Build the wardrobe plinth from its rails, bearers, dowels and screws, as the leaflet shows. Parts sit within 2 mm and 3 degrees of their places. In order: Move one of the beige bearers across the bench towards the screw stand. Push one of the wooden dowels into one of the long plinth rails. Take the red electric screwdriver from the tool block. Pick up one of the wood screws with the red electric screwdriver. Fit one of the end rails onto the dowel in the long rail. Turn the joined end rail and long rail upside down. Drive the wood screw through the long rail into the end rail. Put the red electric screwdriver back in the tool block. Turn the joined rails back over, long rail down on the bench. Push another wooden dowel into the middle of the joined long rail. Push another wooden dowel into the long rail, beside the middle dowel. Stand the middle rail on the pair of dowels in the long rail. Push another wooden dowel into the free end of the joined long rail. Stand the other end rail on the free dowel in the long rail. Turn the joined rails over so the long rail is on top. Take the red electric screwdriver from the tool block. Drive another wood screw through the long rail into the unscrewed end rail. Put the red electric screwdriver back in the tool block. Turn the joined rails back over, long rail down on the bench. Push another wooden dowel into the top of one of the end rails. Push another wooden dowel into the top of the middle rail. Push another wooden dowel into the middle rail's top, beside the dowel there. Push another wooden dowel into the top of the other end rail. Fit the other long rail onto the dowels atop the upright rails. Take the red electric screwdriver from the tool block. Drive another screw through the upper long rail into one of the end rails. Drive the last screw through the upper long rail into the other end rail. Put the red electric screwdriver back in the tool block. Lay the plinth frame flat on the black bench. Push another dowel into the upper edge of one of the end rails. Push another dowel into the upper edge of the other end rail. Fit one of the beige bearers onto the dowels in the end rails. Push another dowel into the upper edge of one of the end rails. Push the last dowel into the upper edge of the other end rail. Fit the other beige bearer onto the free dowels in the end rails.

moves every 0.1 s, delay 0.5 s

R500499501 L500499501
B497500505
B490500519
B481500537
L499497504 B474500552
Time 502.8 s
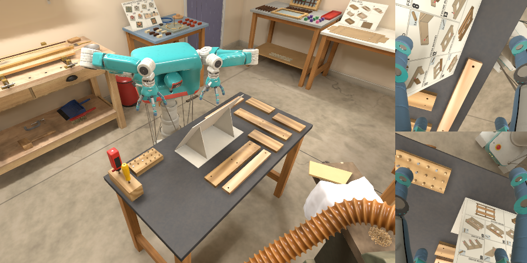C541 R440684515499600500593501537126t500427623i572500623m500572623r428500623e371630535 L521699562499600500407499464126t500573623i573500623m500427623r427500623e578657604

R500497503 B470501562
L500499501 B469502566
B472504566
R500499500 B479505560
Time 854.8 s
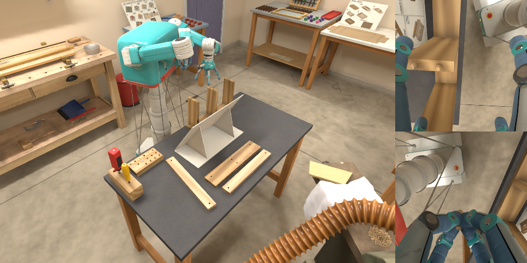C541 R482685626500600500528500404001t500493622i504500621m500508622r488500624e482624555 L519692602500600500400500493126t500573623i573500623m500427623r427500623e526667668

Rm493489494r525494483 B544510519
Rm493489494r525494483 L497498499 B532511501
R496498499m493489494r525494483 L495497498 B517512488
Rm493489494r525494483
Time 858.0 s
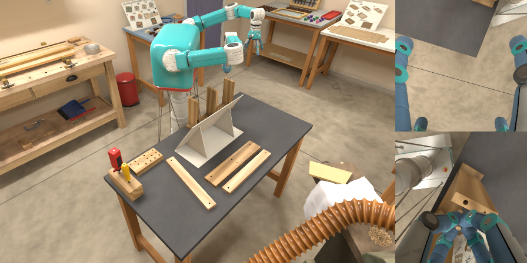C541 R549692624499600500550501413001t500493622i504500621m500508622r488500624e545632553 L590670649500600500405500469126t500573623i573500623m500427623r427500623e561625713

Rm493489494r524494484 L500507502
Rm493489494r524494484
Rm493489494r524494484
Rm493489494r524494484
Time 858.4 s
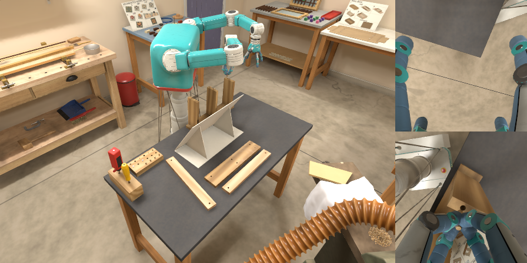C541 R550694624500600500550500413001t500493622i504500621m500508622r488500624e545632553 L594690654499600500405500469126t500573623i573500623m500427623r427500623e562638718

Rm493489494r524494484
Rm493489494r524494484
Rm493489494r524494484 L498498500
Rm493489494r524494484
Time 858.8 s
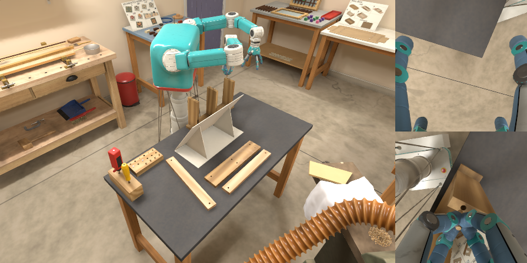C541 R549694624500600500550500413001t500493622i504500621m500508622r488500624e545633553 L594693655500600500405500469126t500573623i573500623m500427623r427500623e562639719

Rm493489494r524494484
Rm493489494r524494484
Rm493489494r524494484
R500499500499500499500m493489494r524494484
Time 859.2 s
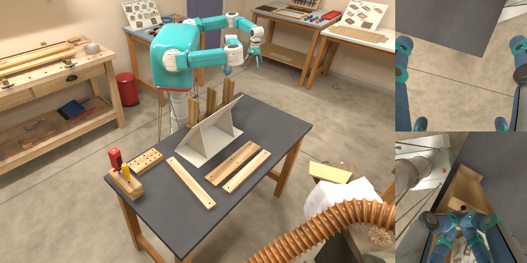C541 R549694624500600500550500413001t500493622i504500621m500508622r488500624e545632553 L594693655500600500405500469126t500573623i573500623m500427623r427500623e562639719

R500500501498500496500m493489494r524494484
R501502501496500494500m493489494r524494484
R501503501495500492500m493489494r524494484
R501503500495500491500m493489494r524494484 L499498500
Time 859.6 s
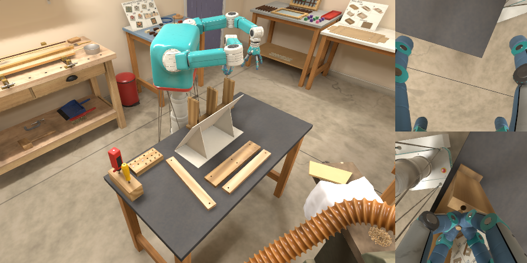C541 R549694624500600500550500413001t500493622i504500621m500508622r488500624e545632553 L594692655500600500405500469126t500573623i573500623m500427623r427500623e562639719

R500504500496500494500m493489494r524494484
R499505499498500497500m493489494r524494484
R499505499m493489494r524494484
R499506499500500499500m493489494r524494484
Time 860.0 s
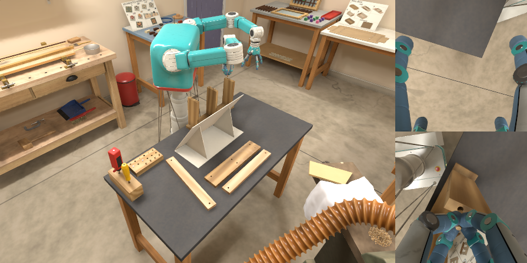C541 R550695625508600495549492413001t500493622i504500621m500508622r488500624e545631556 L594692655500600500405500469126t500573623i573500623m500427623r427500623e562639719

R499507499m493489494r524494484
R499509500m493489494r524494484
Rm493489494r524494484
Rm493489494r524494484
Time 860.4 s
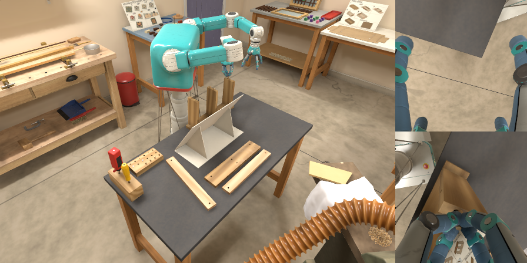C541 R551697624514599492549486414001t500493622i504500621m500508622r488500623e545630558 L594692655500600500405500469126t500573623i573500623m500427623r427500623e562639719

R500504499i486501491m493488493r524494484
Ri486501490m493488493r523494484
Ri486501490m493488493r523494484
R500502500t500513492m492488493r523493484
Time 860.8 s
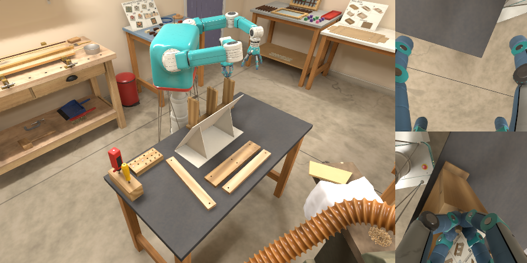C541 R551699624515599492549485414001t500493622i504500621m500508622r489500623e545631559 L594692655500600500405500469126t500573623i573500623m500427623r427500623e562639719

R499500500t500511493i486501491m492488493r524493484
R499498500m493488493r524493484
R499497500m493488493r524493484
R499495500i486501491m493488493r524494484
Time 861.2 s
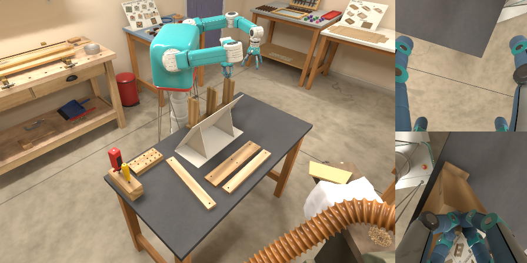C541 R551699624515599492549485414001t500494622i504500620m500508622r489500623e545631558 L594692655500600500405500469126t500573623i573500623m500427623r427500623e562639719

R499493500500500501500i486501491m493488494r523494485
R499494500500500505500m493489494r523494485
R500497500499500509500m493489494r523494485
R501499500498500512500m493488494r523494485
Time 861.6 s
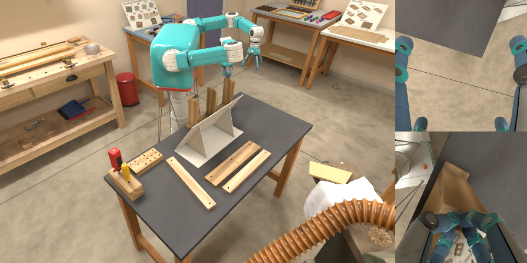C541 R551698624514599492549486414001t500493622i504500621m500508622r489500623e545631559 L594692655500600500405500469126t500573623i573500623m500427623r427500623e562639719

R501500500497500514500m493488494r523494485
R500500500498500513500m493488494r523494485
R500499500498500510500i485500491m493489493r523494485
R499499500499500506500t500512492m493487492r524493484
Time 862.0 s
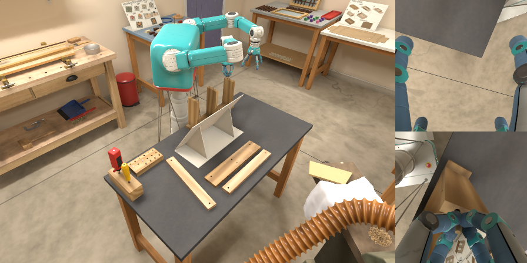C541 R551697624507599491550489414001t500493622i504500621m500508622r489500623e545631558 L594692655500600500405500469126t500573623i573500623m500427623r427500623e562639719

Ri485500490m493488492r523493484
Rm493488493r523493485
Rt500512493m493488493r523493485
Ri486501491m493488494r523493485
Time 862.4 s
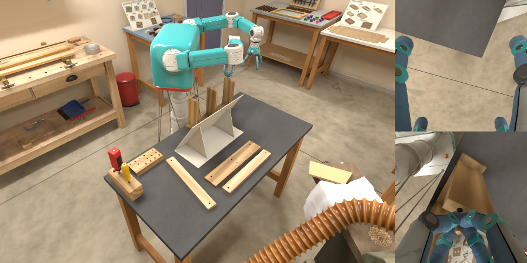C541 R551697624489599488551495414001t500493622i504500621m500508623r489500623e546635560 L594692655500600500405500469126t500573623i573500623m500427623r427500623e562639719

R499501500i486501491m493488494r523493485
R500503500i486501490m493488493r523493484
R499503501i485501491m493488493r523493485
R499503501t500512492i485501490m493487492r523493484
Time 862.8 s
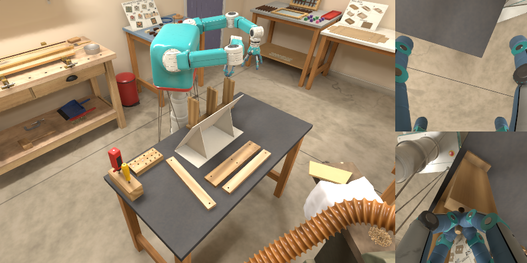C541 R551697624487598488551496414001t500493622i504500621m500508622r489500623e546636560 L594692655500600500405500469126t500573623i573500623m500427623r427500623e562639719

R499503500m493487492r523493484
R499502500m493488492r523493484
Rm493488493r523493485
Rm493489494r524494485
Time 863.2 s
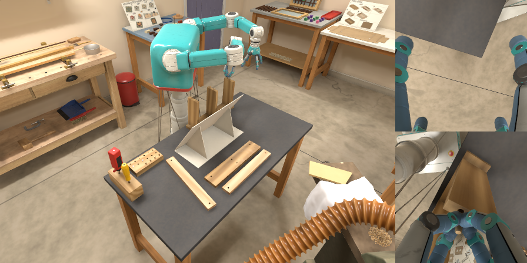C541 R551698624487598488551496414001t500494622i504500621m500508623r489500623e546636561 L594692655500600500405500469126t500573623i573500623m500427623r427500623e562639719

R499500500m493489494r524494485
Rm493489494r524494485
Rm493489494r524494485
R499502500m493489494r524494485
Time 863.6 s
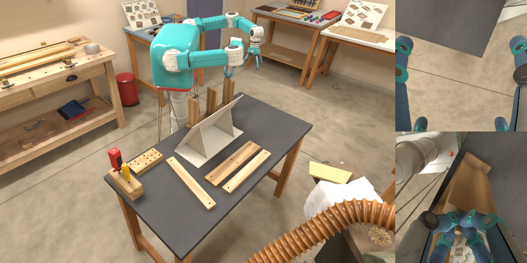C541 R551699624487598488551496414001t500493622i504500621m500508622r489500623e546637561 L594692655500600500405500469126t500573623i573500623m500427623r427500623e562639719

R499504500m493489494r524494485
R499505500m493489494r524494485
R499505500t500512493m493489494r524494485
Rm493489494r524494484
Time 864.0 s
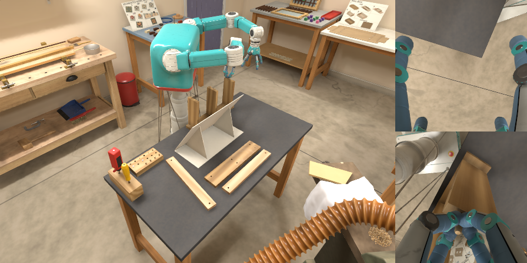C541 R551699624487598488551496414001t500493622i504500621m500508622r489500623e546637561 L594692655500600500405500469126t500573623i573500623m500427623r427500623e562639719

R499504500m493489494r524494484
Rm493489494r524494484
Rm493489494r524494484
Ri487501492m495488494r523495485
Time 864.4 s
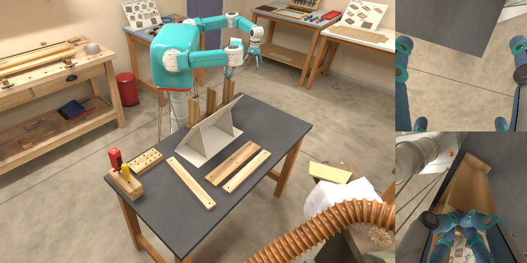C541 R551700624487598488551496414001t500493622i504500621m500508622r489500623e546637561 L594692655500600500405500469126t500573623i573500623m500427623r427500623e562639719

R499503500t500506497i493501496m497494497r511497494
R499502500t500499500i499500500m500501500r500500501
R499500500t500498500i501500500m500502500r499500500
R498499499t500498500i503500500m500503500r498500500
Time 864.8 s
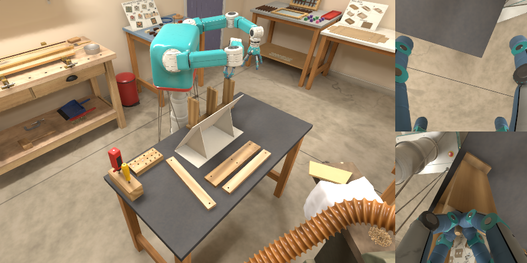C541 R551700624487598488551496414001t500493622i504500621m500508622r489500623e546637561 L594692655500600500405500469126t500573623i573500623m500427623r427500623e562639719

R497495499t500497500i504500500m500504500r497500499
R498490500t500496499i507500500m500505500r496500499
R498487500t500496500i508500501r498500500
R499486500t500497500
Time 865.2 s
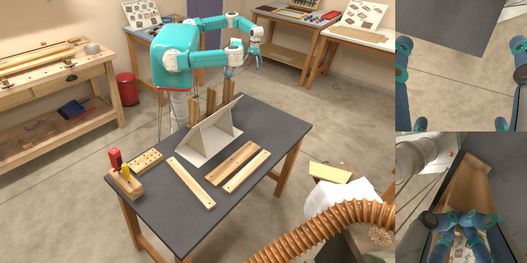C541 R551701624487598488551496414004t500491623i505500621m500509623r487500624e546637561 L594692655500600500405500469126t500573623i573500623m500427623r427500623e562639719

R499487500
R499488500t500499500i501500501m500501501r501500500
R498491500
hold
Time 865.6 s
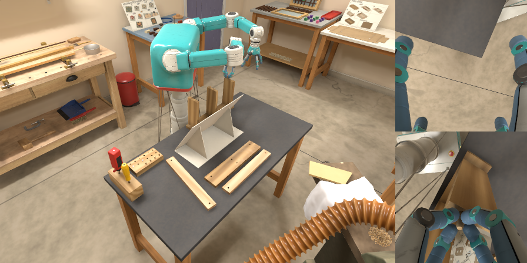C541 R550698624487598488551496414012t500487623i510500621m500513622r484500623e546637560 L594692655500600500405500469126t500573623i573500623m500427623r427500623e562639719

R499498500
hold
Rm500498500r501500500
R499499500501500499500t500504500i495500500m500494500r505500500
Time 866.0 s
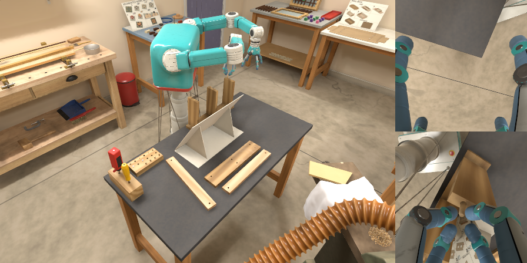C541 R550693624487598488551496414017t500485623i515500623m500515623r484500623e546633560 L594692655500600500405500469126t500573623i573500623m500427623r427500623e562639719

R499499499502500497500r505500500
R499500498503500497500t500504500i495500500m500494499r506500500
R499500498503500497500t500504501i495500500m500494500r506500500
R499500499504500497500t500504500i495500500m500494500r506500500
R500500499504500496500t500505500i494500500m500494500r506500500
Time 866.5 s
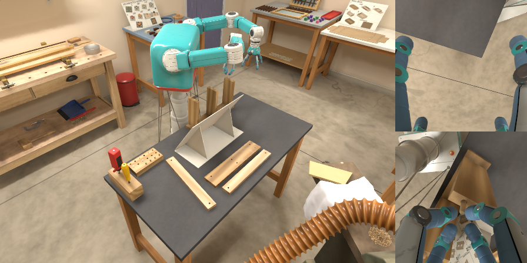C541 R550693624487598488551496414015t500486623i514500623m500514624r486500623e546633560 L594692655500600500405500469126t500573623i573500623m500427623r427500623e562639719

R500500498503500496500t500506500i494500500m500495499r506500499
R499500498503500497500t500504499i496500498m500495498r505500498
R499500499503500497500t500506497i490500495m500490495r511500495
R499500499503500496500r510500495
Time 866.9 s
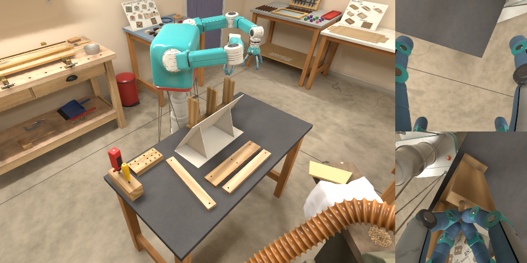C541 R550694623492599493551498414003t500491624i509500624m500508624r491500624e545633556 L594692655500600500405500469126t500573623i573500623m500427623r427500623e562639719

R499502499503500497500t500506497r510500495
R499506499
R500509499
R499511499
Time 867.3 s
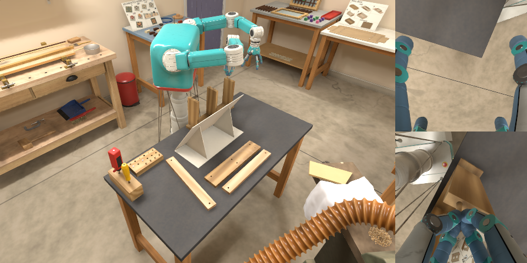C541 R551694623497600498551499414000t500493624i508500625m500507625r493500625e545633553 L594692655500600500405500469126t500573623i573500623m500427623r427500623e562639719

R500515499t500518488i471500479m500467481r531500480
R500517499t500528476i459500458m500452459r545500458
R500519498t500528476i459500457m500452456r545500456
R500520498t500525481i463500465m500458463r540500464
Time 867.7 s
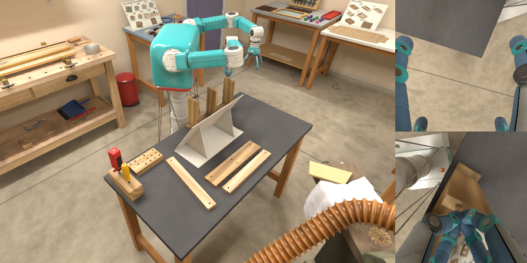C541 R551696623500600501551501414000t500494624i507500625m500507625r493500625e545634551 L594692655500600500405500469126t500573623i573500623m500427623r427500623e562639719

R501519498t500524482i464500467m500459464r539500466
R501518498t500520485i468500473m500463471r535500472
Rt500520486i469500475m500464473r534500474
Rt500516490i474500481m500470479r529500480
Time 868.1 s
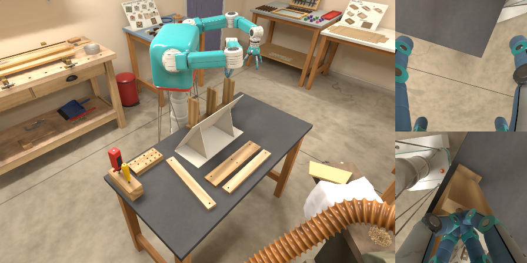C541 R550698623501600502551501414000t500495622i506500624m500503626r495500625e545636551 L593692655500600500405500469126t500573623i573500623m500427623r427500623e562639719

Rt500512493i479500486m500476485r523500486
R500517498t500507496i486500492m500483491r516500491
Rt500506497i488500493m500487493r514500493
R501518498t500506498m500486493
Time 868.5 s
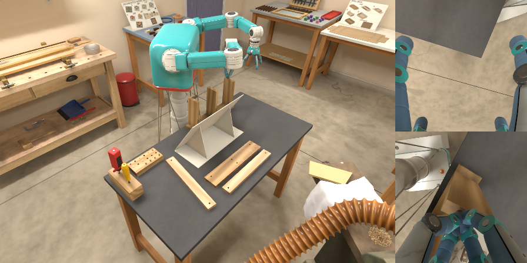C541 R550699623501600502551501414000t500495622i506500624m500504627r495500626e545636551 L593692655500600500405500469126t500573623i573500623m500427623r427500623e562639719

R501518498i487500493
hold
hold
R502505496t500503498i491500495m500489495r510500495
